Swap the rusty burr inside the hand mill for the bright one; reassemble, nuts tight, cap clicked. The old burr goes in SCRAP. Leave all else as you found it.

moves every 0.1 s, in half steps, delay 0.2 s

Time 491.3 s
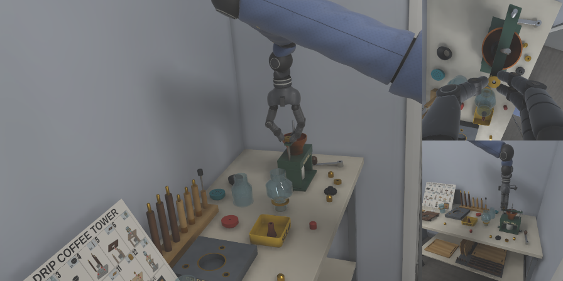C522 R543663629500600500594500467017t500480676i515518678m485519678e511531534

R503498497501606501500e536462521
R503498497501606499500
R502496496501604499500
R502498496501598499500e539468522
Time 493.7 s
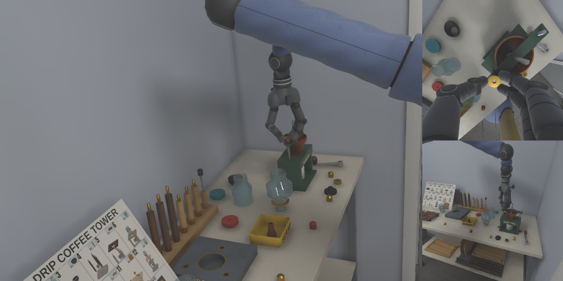C522 R543663628500600500594500533020t500479677i515521678m485521678e507536533

R503496497500502500500t500509496i500495498m500492497
R503496497500546500500t500507498i500497499m500494499e515482513
R503498500500576500500i500497499m500494498
R503496500501592501500t500507498i500496499m500493498
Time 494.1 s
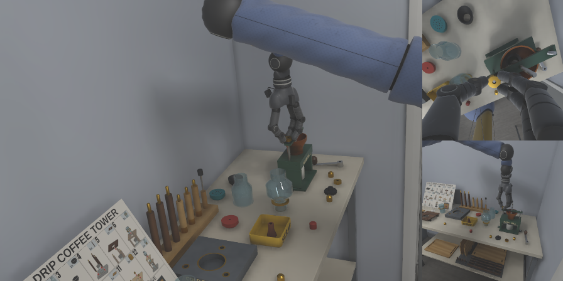C522 R542663628500600500585500552017t500480676i515519677m485520678e505541532

R501498499503598500500t500508497e525468515
R501496499501600499500t500509497i500495499m500492498
R501496499500600500500
R503498497500602500500
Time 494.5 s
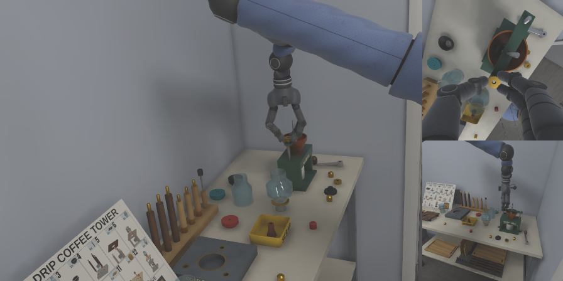C522 R543663629500600500599500486017t500480676i515518677m485520678e509533534

R503498497503604500500e530464518
R503498497501604499500
R502498496501604499500
R502498496501604499500
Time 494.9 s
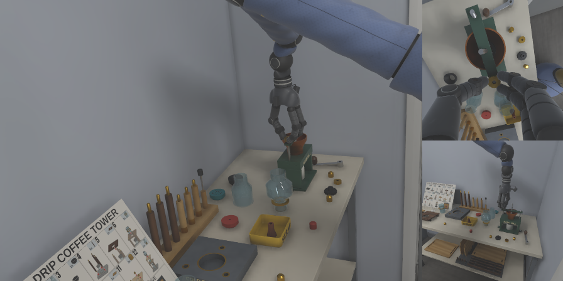C522 R543663629500600500562500422016t500480676i515518678m485520678e515524536

R502498496501602499500i500496499m500493498e539466522
R502498496501570501500t500504498i500498499m500497499
R500498497501526501500t500499500i500501500m500501500
R499496496500478500500t500498500i500502500m500502500
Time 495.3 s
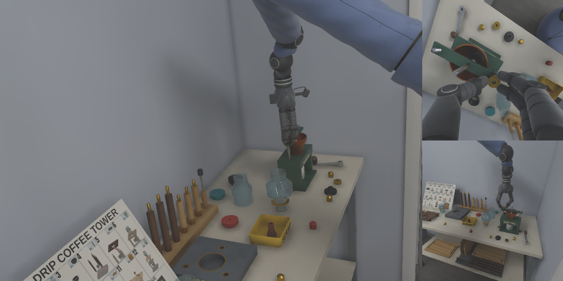C522 R544663630500600500494500400017t500480676i515518678m485520678e523515538

R497494497500440500500t500497500i500503500m500503500
R497494497500414500500t500497500i500504500m500504500
R500496497500402500500i500503500
R503496497500398500500t500498500i500503500e470548500
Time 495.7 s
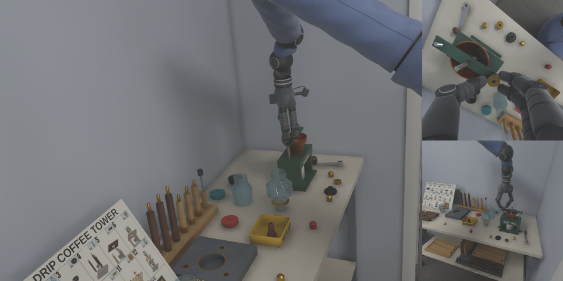C522 R543662629500600500517500401022t500477677i515521678m485522678e522516538

R503496497499398501500
R503496497499398501500i500501500
R502496496500400500500t500499500
R500498497500400500500t500505500i500495500m500495500e477546502
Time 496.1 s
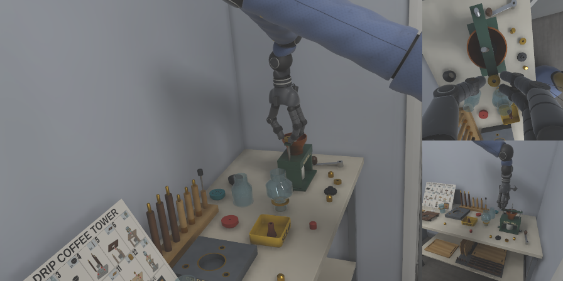C522 R543662629500600500579500439028t500474677i515525678m485524678e515525535

R499498496499400501500
R504498496499400501500t500505500m500495500
R503498497500400500500t500505500i500495500m500501500
R503498497500406500500t500501500i500499500m500499500e484544506
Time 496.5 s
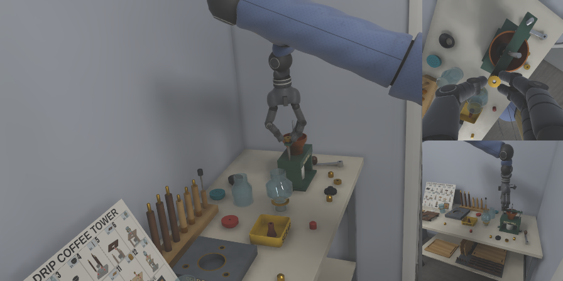C522 R542663629500600500600500509020t500478677i515521678m485521678e509534533

R502498496499442501500t500504498i500498499m500496499
R503498497499488501500t500507497i500496498m500492498
R504498499500536500500t500508497i500494498m500492497
R503496500500568500500t500506498i500496499m500494498
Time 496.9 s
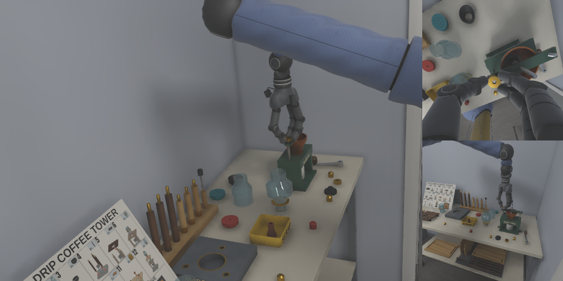C522 R542663628500600500581500558018t500480677i515520678m485521678e505541532

R501496499500588500500m500494498e522470515
R501496499501596499500t500508497i500496499m500493498
R501496499501600499500t500509496m500492497e525462512
R501498499503600500500
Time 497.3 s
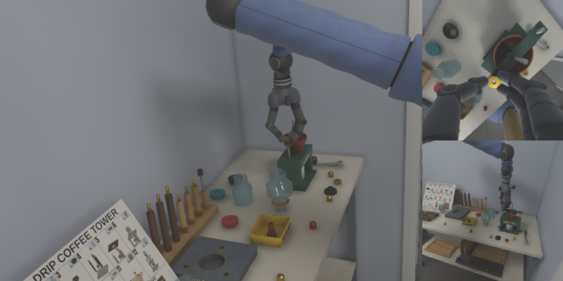C522 R542663629500600499599500511017t500480676i515519678m485520678e508536533

R503496497501602501500t500509497
R503496497500604500500i500495498
R503498497501604499500
R503498497501604499500e533464518
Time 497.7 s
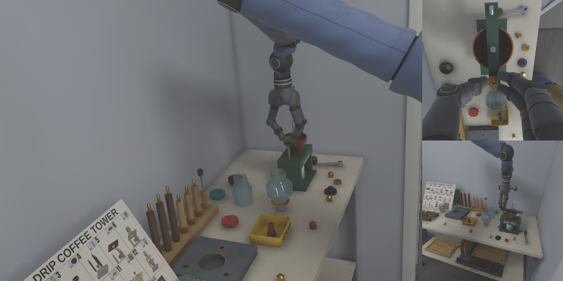C522 R543663629500600500580500440017t500480676i515519678m485520678e513527535

R502496496501604499500
R502498496500602500500
R502498496501582501500t500505498i500498499m500496499
Rt500501500i500499500m500499500
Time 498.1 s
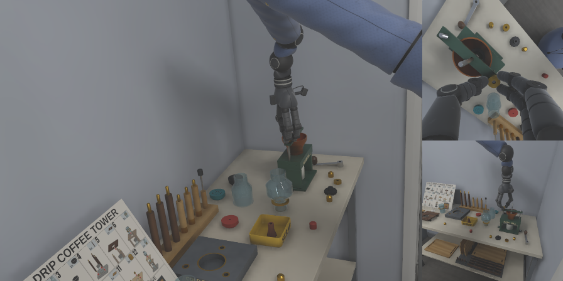C522 R543663630500600500515500401016t500480676i515518677m485520677e520518537

R499496496501492499500t500499500i500501500m500501500
R497494497500452500500t500498500i500503500m500503500e484524501
R497494497500422500500t500497500i500504500m500504500
R500494497500404500500t500498499i500503500
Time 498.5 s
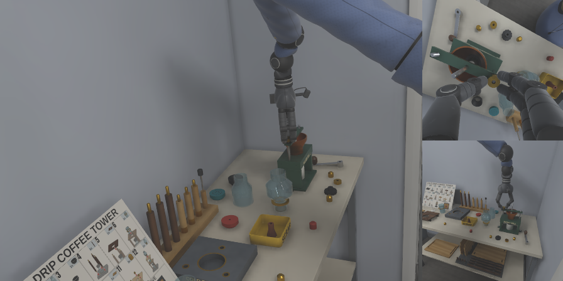C522 R543663629500600500497500400019t500478677i515519678m485520678e523515538

R500494497500396500500i500502500e469548501
R500496497497398500500
R503498497499400501500
R503498497499400501500t500499500i500501500
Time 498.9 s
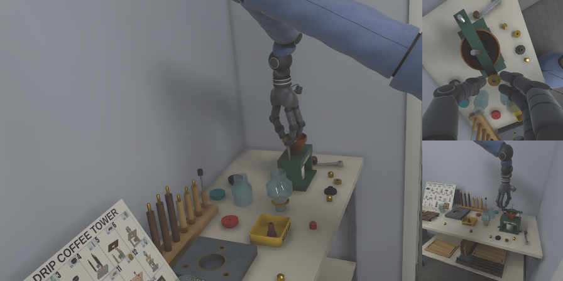C522 R542662629500600500563500422025t500475676i515523678m485524678e516522535

R503496497500400500500t500502500i500498500m500497500e477546502
R500498497500400500500t500503500i500496500m500496500
R502498496499400501500m500496500
R502498496499400501500t500503500i500496500m500496500e483546508
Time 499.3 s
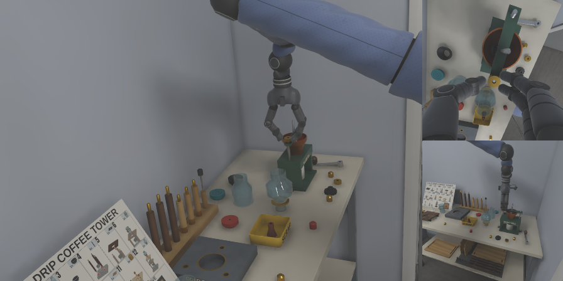C522 R543662629500600500599500485024t500476676i515523678m485523678e510531534

R503498497500400500500t500503500i500501500m500501500
R503498497500428500500t500503501i500501500
R503498497499470501500t500501500i500499500m500498500
R503498497499494501500t500504498i500495498m500494498
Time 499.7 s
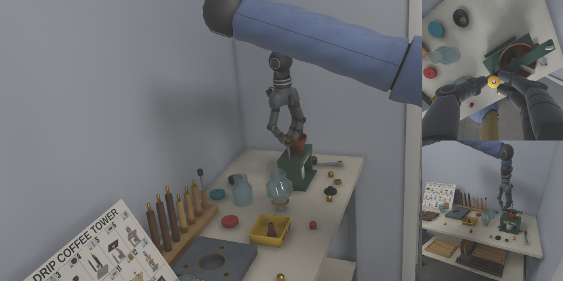C522 R542663628500600500584500554020t500479676i515521678m485521678e505540532

Rt500507497i500492498m500491498
Rt500508497m500491497
R503496497t500508497
R503496497500512500500t500505498i500497499m500494498
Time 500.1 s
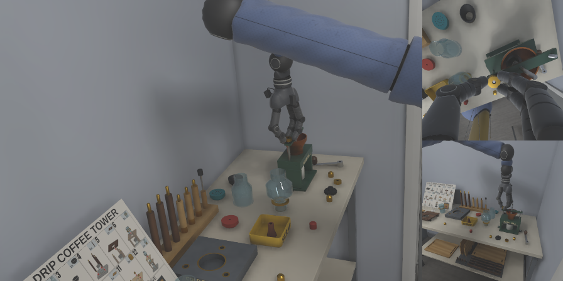C522 R543663628500600500580500560017t500479676i515518677m485520678e505542532

R501496499500544500500e512486510
R501496499501574499500
R501496499503592500500t500506498
R501498499503598500500t500508497i500496499m500493498e525464515
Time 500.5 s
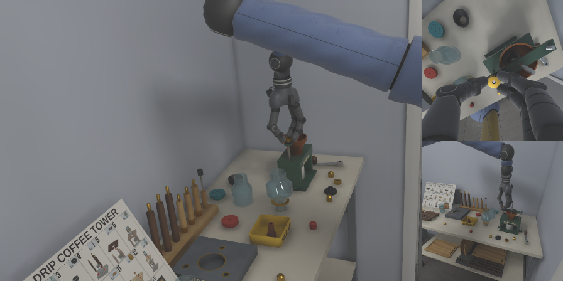C522 R543663629500600500591500541017t500479676i515518677m485520678e506540533

R501496499500600500500i500495499m500492498
R503496497500600500500
R503498497501602499500t500508497
R500498497501604499500
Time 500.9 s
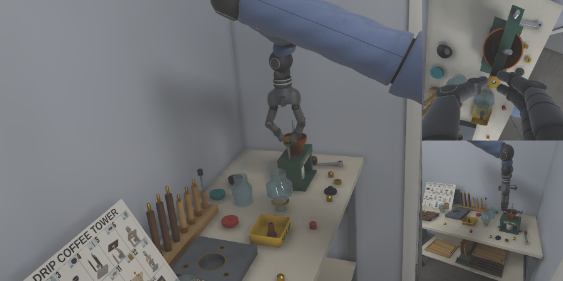C522 R543663629500600500596500470017t500480676i515518677m485520678e510531534

R500498497503604500500e534462520
R503498497503606500500
R502498496501604501500
R502498496500602500500
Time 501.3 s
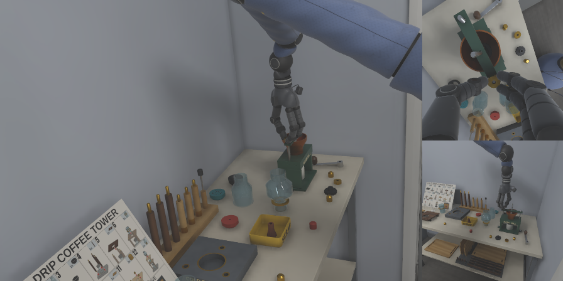C522 R543663629500600500548500412016t500480676i515518678m485519678e516523536

R500498497500574500500t500504499i500498499m500497499
Rt500500499i500501500m500501500
R499496496500482500500t500498500i500502500m500502500
R497494497500444500500t500497500i500503500m500503500
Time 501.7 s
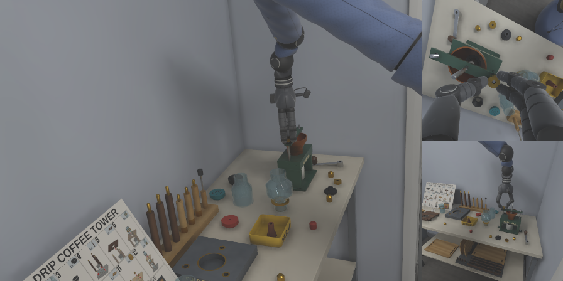C522 R544663629500600500489500401017t500479676i515518678m485519678e523515539

R497494497500416500500t500497500i500504500m500504500e473536497
R500494497500402500500
R501494499500398500500t500500499
R503496497499398501500t500501500
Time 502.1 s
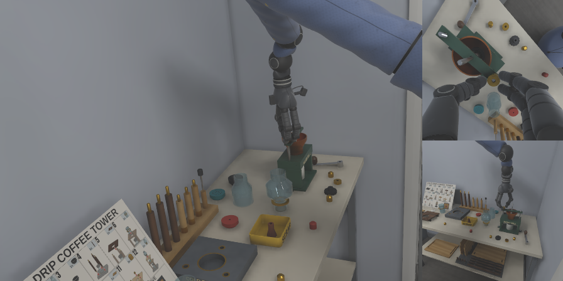C522 R543662629500600500533500406025t500475676i515522678m485523678e520519537

R503498497499400501500i500501500m500501500e476546503
R502498496499400501500t500499501i500502500
R502496496499400501500t500502501i500496500m500495500
R502498496500400500500t500503501
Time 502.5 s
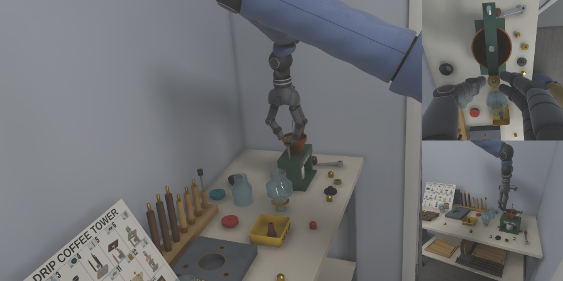C522 R543663629500600500588500453025t500476676i515523678m485524678e513528534

R502498496500400500500t500504500m500495500e480546505
R502498496499400501500t500505500i500496500m500495500
R503498497499404501500t500505500i500501500m500501500
R503500497500438500500t500502499i500498499m500498499
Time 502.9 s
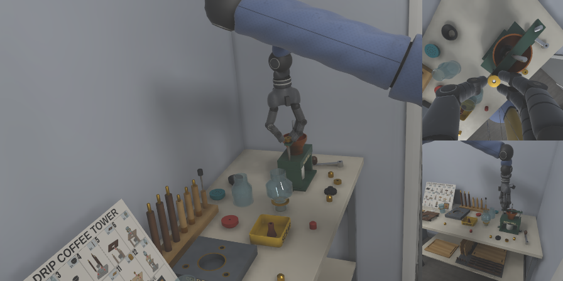C522 R543663628500600500597500526020t500478677i515521678m485520678e507537532

R501498499500484500500t500505497i500496498m500496498
R501498499500530500500t500508496i500492497m500492497e513488515
R503498500500564500500t500509497m500491497
R503496500501586501500
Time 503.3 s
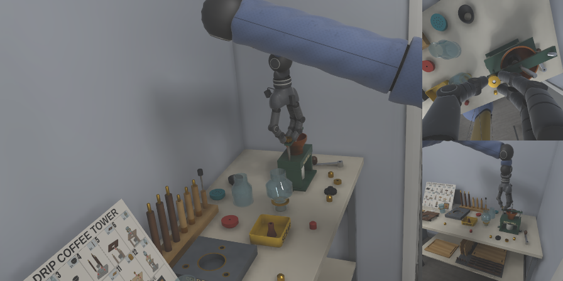C522 R543663628500600500583500555018t500480676i515520678m485520678e504542532

R501498499501596501500i500494499
R501498499501600499500e525466515
R501498499501602499500
R501498499503600500500
